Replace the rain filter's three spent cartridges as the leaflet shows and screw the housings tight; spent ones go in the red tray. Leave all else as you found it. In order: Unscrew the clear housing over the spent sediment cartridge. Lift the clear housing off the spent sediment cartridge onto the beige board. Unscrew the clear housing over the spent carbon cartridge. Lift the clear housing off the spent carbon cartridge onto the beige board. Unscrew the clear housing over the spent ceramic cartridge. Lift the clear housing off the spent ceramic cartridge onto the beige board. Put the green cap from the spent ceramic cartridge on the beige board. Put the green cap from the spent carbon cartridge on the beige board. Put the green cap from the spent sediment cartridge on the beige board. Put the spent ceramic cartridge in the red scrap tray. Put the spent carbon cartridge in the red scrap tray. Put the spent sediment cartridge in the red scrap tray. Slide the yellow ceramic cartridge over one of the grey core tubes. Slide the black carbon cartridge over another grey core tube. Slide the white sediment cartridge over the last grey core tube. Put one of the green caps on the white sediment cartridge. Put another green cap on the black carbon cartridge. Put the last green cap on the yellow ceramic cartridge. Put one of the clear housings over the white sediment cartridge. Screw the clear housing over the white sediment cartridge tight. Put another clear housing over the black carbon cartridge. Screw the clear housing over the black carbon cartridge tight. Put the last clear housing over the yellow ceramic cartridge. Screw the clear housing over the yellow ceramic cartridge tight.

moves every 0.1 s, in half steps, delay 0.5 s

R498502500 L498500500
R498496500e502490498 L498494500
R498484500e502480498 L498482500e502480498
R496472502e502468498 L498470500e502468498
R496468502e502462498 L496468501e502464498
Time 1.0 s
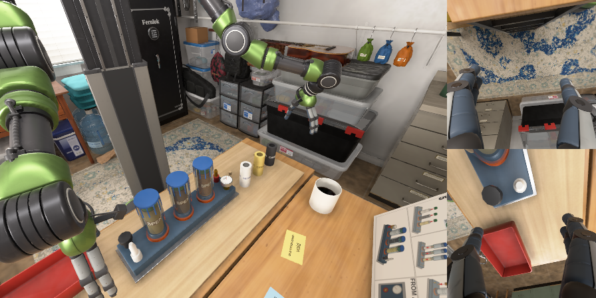C536 R435608304500600500556500417126t500425646i512574647m488574647e399522356 L582608450500600500444500583126t500575645i512426647m488426647e511528457

Re501472496 L496480502e502474498
R498492500
R498500500
hold
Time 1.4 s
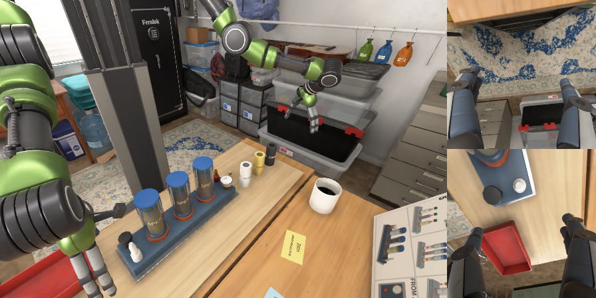C536 R435605304500600500556500417126t500425646i512574647m488574647e399519356 L582605450500600500444500583126t500575645i512426647m488426647e511526457

hold
L498498500
Rt500502500i500498500m500498500
R500500498498496498500t500511500i500489500m500489500
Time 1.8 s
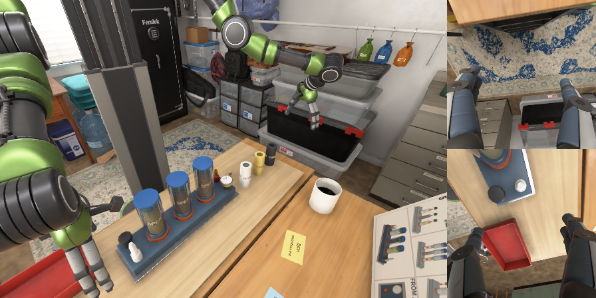C536 R435602304500600500556500417126t500425646i512574647m488574647e399516356 L581602450500600500444500583126t500575645i512426647m488426647e511522458

R503496494496490497500t500507503i500495502m500495502
R510492487489478495500t500500499i500500499m500500499
R518484480483466492500t500502499i500497499m500497499
R527474476479450491500t500501498i500498499m500498499
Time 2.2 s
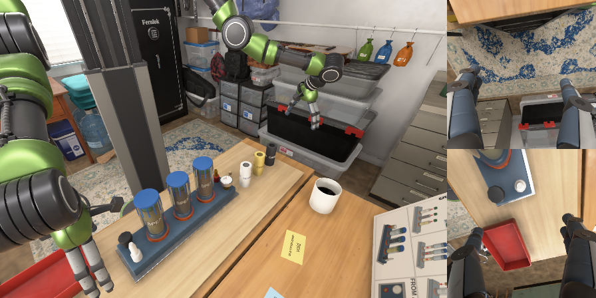C536 R435602304500600500556500417126t500425646i512574647m488574647e399516356 L582602450500600500444500583126t500575645i512426647m488426647e511523458

R532464480477438491500t500503499i500497499m500497499
R533454488477428493500t500507502i500495501m500495501
R530450500479424497500t500523503i500482502m500482502
R524446513484424502500t500503501i500498501m500498501
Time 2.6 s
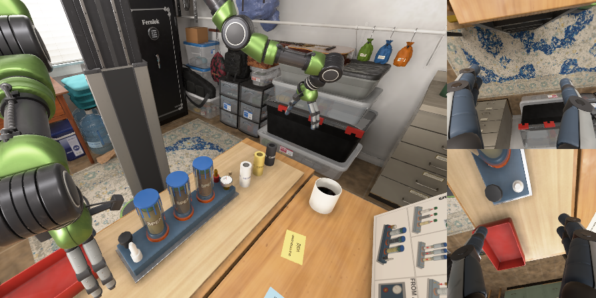C536 R437601301503600494565494425119t500431646i512567647m488567647e399518359 L582602450500600500444500583126t500575645i512426647m488426647e511523458

R515446524489426505500t500495498i500504499m500504499
R504448534493428511500
R497450541496430515500
R492450547500434516500
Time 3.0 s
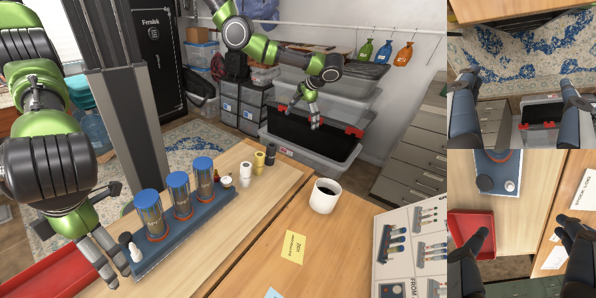C536 R443594298512598485587483454108t500437647i512562647m488562647e398523365 L582602450500600500444500583126t500575645i512426647m488426647e511523458

R491450554504434516500
R489450556506436515500
R485450556508436515500
R483450553508436515500
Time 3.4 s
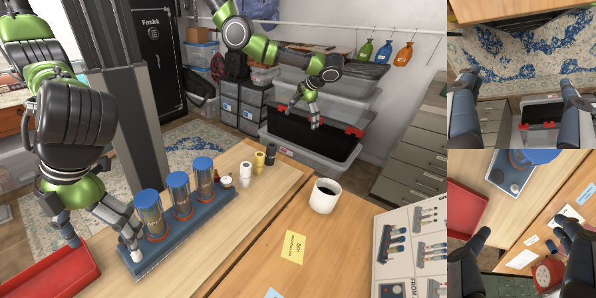C536 R446584303515598485599485500108t500437646i512562647m488562647e396529374 L582602450500600500444500583126t500575645i512426647m488426647e511523458

R480450549508436513500
R481456541505444511500
R482466533503456510500
R486476520503468508500
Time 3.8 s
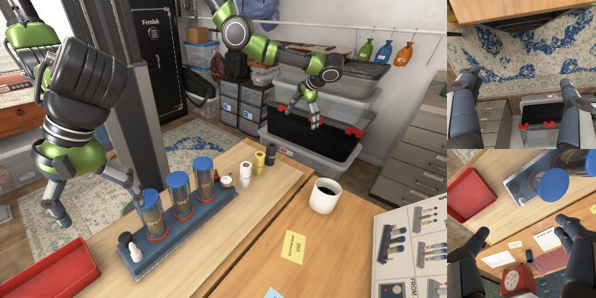C536 R444574313510599492591494540110t500436645i512563647m488563647e393534382 L582602450500600500444500583126t500575645i512426647m488426647e511523457

R490486513503478506500
R493492507
R495496505500494502500
R496498502
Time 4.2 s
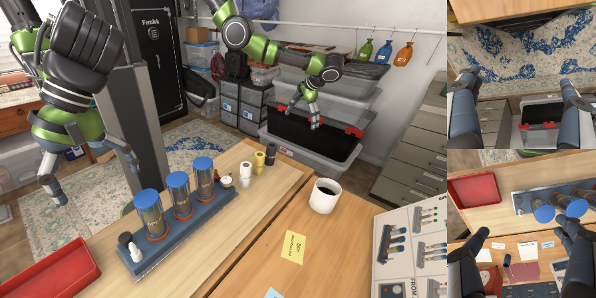C536 R441565321504600498570498571110t500436645i512563647m488563647e389537388 L582602450500600500444500583126t500575645i512426647m488426647e511522457

R496500502500498500500
hold
hold
hold
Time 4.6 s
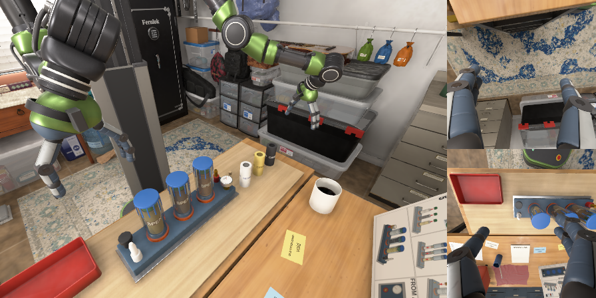C536 R440562324500600500560500580110t500436645i512563647m488563647e388538390 L582602450500600500444500583126t500575645i512426647m488426647e511522457

hold
hold
R496502501
R494502501
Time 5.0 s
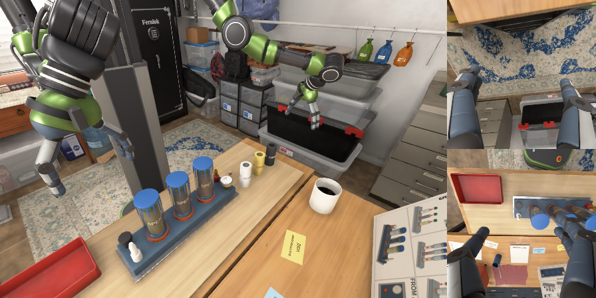C536 R440562324500600500560500580110t500436645i512563647m488563647e388538390 L582602450500600500444500583126t500575645i512426647m488426647e511522457

hold
R496502501
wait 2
B499502500
B493510500
B484522500
B476533500
B471541500
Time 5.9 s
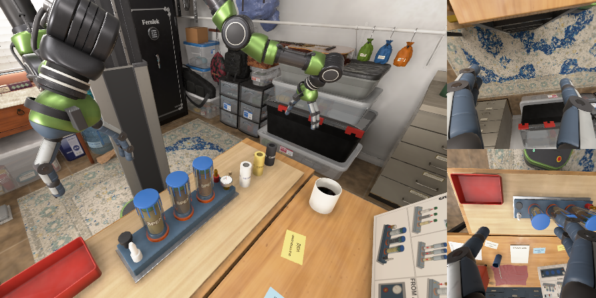C536 R440562324500600500560500580110t500436645i512563647m488563647e387538390 L582602450500600500444500583126t500575645i512426647m488426647e511522457

B468546500
B468546500
B472541500
L497500490 B478532500
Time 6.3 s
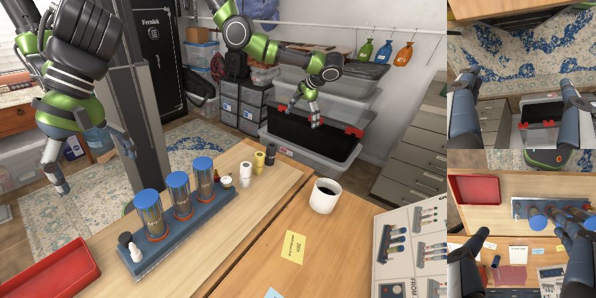C536 R441563327501600501560499580110t500436645i512563647m488563647e389538396 L583602454500600501444499583126t500575645i512426647m488426647e513523463

B486520500
B494507500
hold
hold
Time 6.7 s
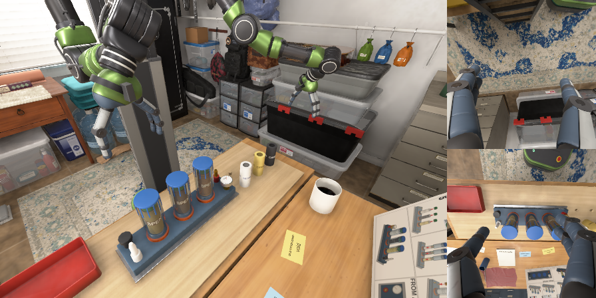C536 R450562352500600500560500580110t500436645i512563647m488563647e398538418 L592602478500600500444500583126t500575645i512426647m488426647e521523485

hold
hold
hold
hold
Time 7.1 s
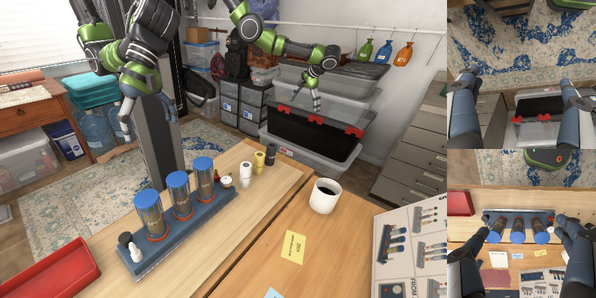C536 R455562363500600500560500580110t500436645i512563647m488563647e402538429 L597602489500600500444500583126t500575645i512426647m488426647e526523496

hold
hold
hold
hold
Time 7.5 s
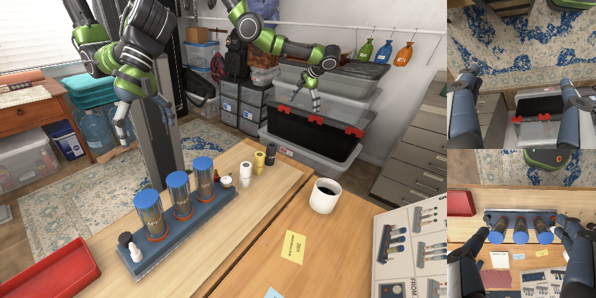C536 R453563361500600500560500580110t500436645i512563647m488563647e402538428 L596602487500600500444500583126t500575645i512426647m488426647e526522495

hold
R516512502500490500500t500504500i500496500m500496500
R538526499500480500500t500512500i500488500m500488500
R560540494500470500500t500512500
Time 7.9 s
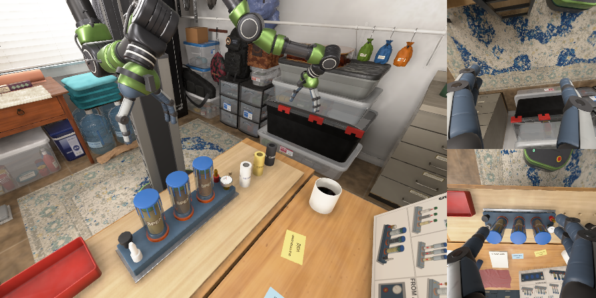C536 R454562362500600500560500580110t500436645i512563647m488563647e402538428 L596602489500600500444500583126t500575645i512426647m488426647e526522496

R575548490500462500500t500512500i500489500m500489500
R583554489500458500500t500512500i500488500m500488500
R584554491500456498500t500505500i500496500m500496500
R578550494500460498500t500517498i500487499m500487499
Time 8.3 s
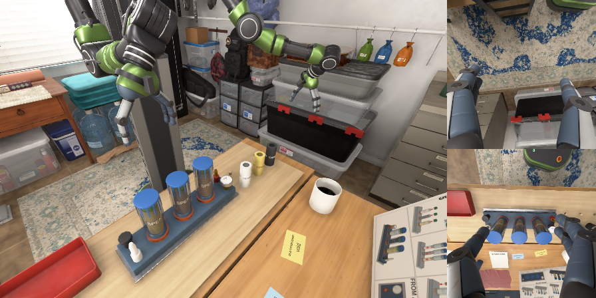C536 R456564362500600500557500582106t500438646i512561647m488561647e403537428 L596602488500600500444500583126t500575645i512426647m488426647e526522496

R570544495500464498500t500501500i500499500m500499500
R554536495498472498500t500516498i500487499m500487499
R538526495498480498500t500495500i500501500m500501500
R522516497500488498500
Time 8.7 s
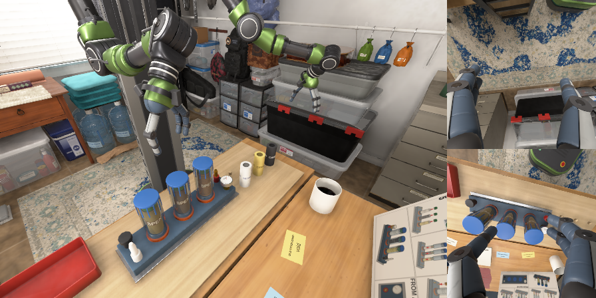C536 R468571360499600500539500592080t500452646i512548647m488548647e407536427 L596602488500600500444500583126t500575645i512426647m488426647e526522496

R510508499500492498500t500492501
R502504500
hold
hold
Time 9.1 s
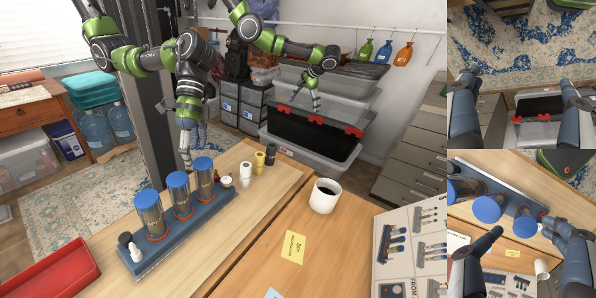C536 R481579359499600500517500599062t500461645i512540646m488540646e413533425 L596602488500600500444500583126t500575645i512426647m488426647e526523496

R499514504
R501528506
R501542506
R500546502t500504500i500496500m500496500
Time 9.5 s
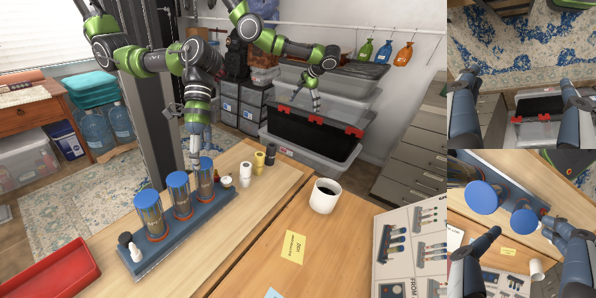C536 R485581359500600500511500599067t500457645i512541646m488541646e415532424 L596602488500600500444500583126t500575645i512426647m488426647e526523496

R498540502t500512500i500488500m500488500
R496530501500500498500t500501500i500499500m500499500
R496516501t500510498i500492499m500492499
Rt500522494i500483497m500483497
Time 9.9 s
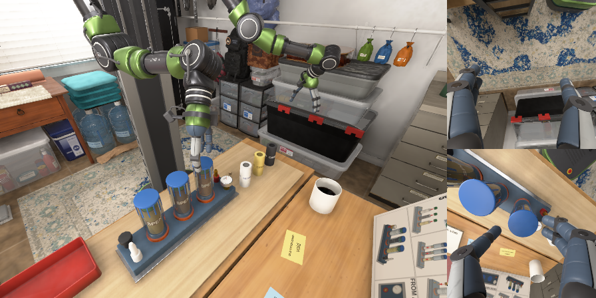C536 R485585359500600500511500599067t500457646i512541646m488541646e415532425 L596602488500600500444500583126t500575645i512426647m488426647e526523496

R498502500t500536487i500471493m500471493
Rt500534486i500471491m500471491
Rt500535486i500470491m500470491
R498500500500494500500m500471491
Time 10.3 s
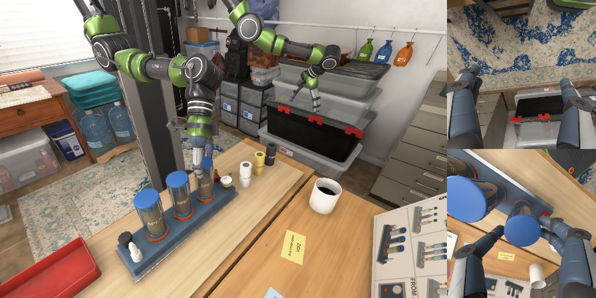C536 R485591359500600500511500599055t500463645i512536646m488536646e414532425 L596602488500600500444500583126t500575645i512426647m488426647e526523496

R498500500500456500500t500533487
R498500502500412500500i500471492m500472492
R498500502500382498500
R498500502498382498500t500525492i500478495m500479495
R498500500498418498500t500509498i500493499m500493499
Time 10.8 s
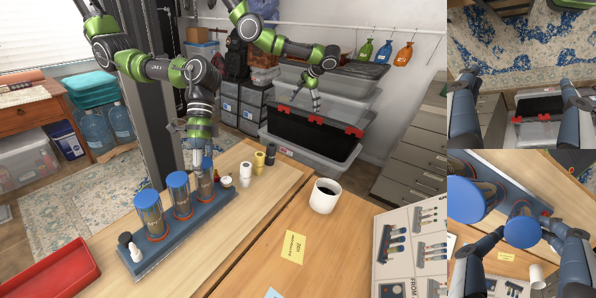C536 R485591359500600500511500599047t500469644i512533646m488532646e414532425 L596602488500600500444500583126t500575645i512426647m488426647e526523496

R498500500498462498500t500499500i500501500m500501500
Rt500498500i500502500m500502500
Rt500497500i500503500m500503500
Rt500497500i500503500m500503500
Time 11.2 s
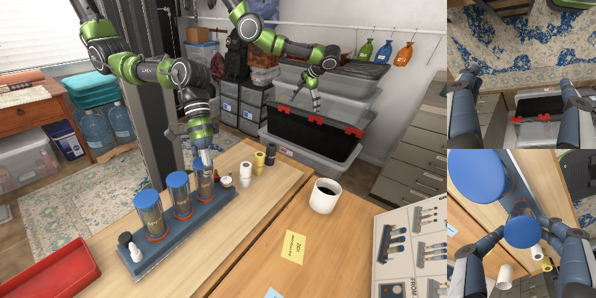C536 R486591359500600501458499591047t500468644i512533646m488532646e409535426 L596602488500600500444500583126t500575645i512426647m488426647e526523496

Rt500497500i500503500m500503500
hold
R496502501500508500500t500498501i500501500
R496502501500542500500t500498501
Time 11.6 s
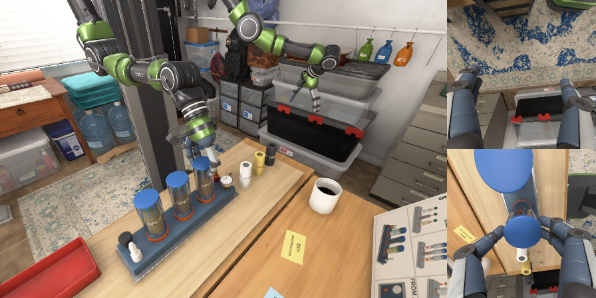C536 R486591360500600500436500577052t500466644i512535646m488535646e406536427 L596602488500600500444500583126t500575645i512426647m488426647e526522496

R496502501500582500500t500498501
R498500500500608500500
R498500500500618500500
R498500498498622500500
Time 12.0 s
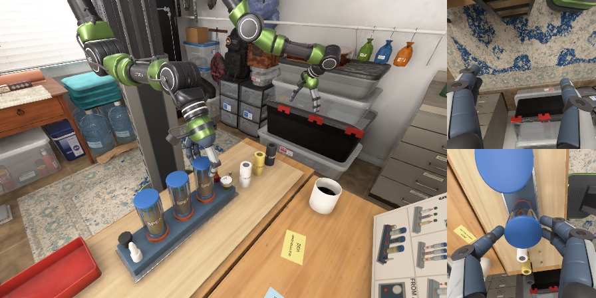C536 R486591359500600500437500577058t500463644i512538646m488538646e406536427 L596602488500600500444500583126t500575645i512426647m488426647e526522496

R498500500498622500500
R496500501498622500500
R496500501500620500500
R496500501500620500500
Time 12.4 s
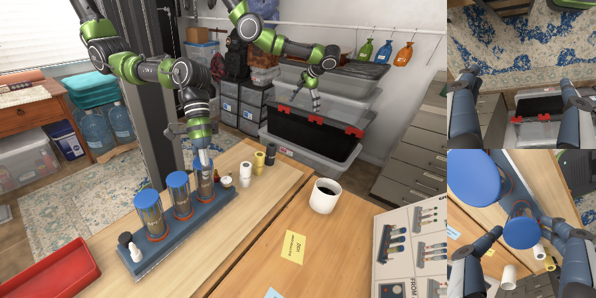C536 R485591360500600501491499600060t500461645i512538646m488538646e412534426 L596602488500600500444500583126t500575645i512426647m488426647e526522496

R496498501500614500500t500504500i500496500m500496500
R494498501500580502500t500505500i500495500m500495500
R494498501500542502500t500505500
Rt500505500i500495500m500495500
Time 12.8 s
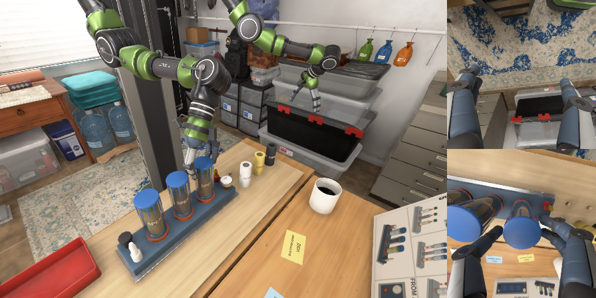C536 R485591360501600500563500578060t500461645i512538646m488538646e423526420 L596602488500600500444500583126t500575645i512426647m488426647e526523496

R496500501500498500500t500507499i500495500m500495500
R496500499502460498500t500520495i500484497m500484497
R498500498502418498500t500532487i500474492m500474492
R498500498500388500500t500532487i500473492m500474492
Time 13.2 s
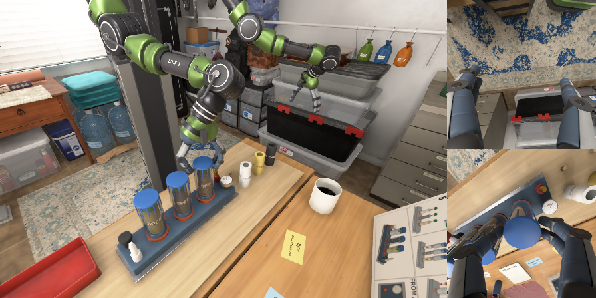C536 R485591360500600500593500536054t500464645i512535646m488535646e430519414 L596602488500600500444500583126t500575645i512426647m488426647e526523496

R498500500498378500500t500530489m500474493
R498500500498376500500t500527491i500475493m500476494
R498500502498376498500t500525492i500477494m500477494
R498500502498376498500t500524493i500478495m500478495
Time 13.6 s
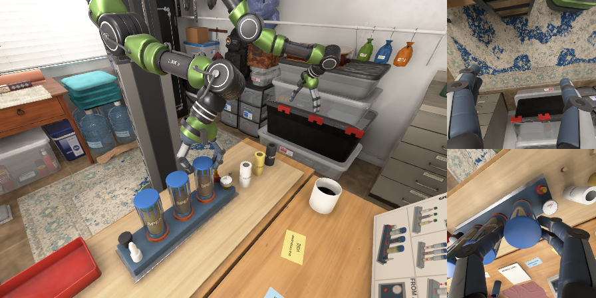C536 R485591360501600500589499546048t500468645i512533647m488533647e430519414 L596602488500600500444500583126t500575645i512426647m488426647e526523496

R498500502498376498500t500523493i500479495m500479495
R498500502498376498500m500480495
R498500500498384498500t500517496i500485497m500485497
R498500500498422498500t500506499i500495499m500495499
